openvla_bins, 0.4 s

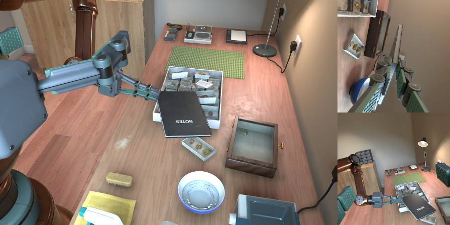R -124 -92 350, 24 -56 79, 97 10 -23, 138. L -50 -60 916, 95 30 -7, 18 -71 -68, 11. Camera 1379, 1 -77 -64

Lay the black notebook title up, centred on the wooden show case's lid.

128 128 128 128 128 128 255 201 133 115 135 104 122 0
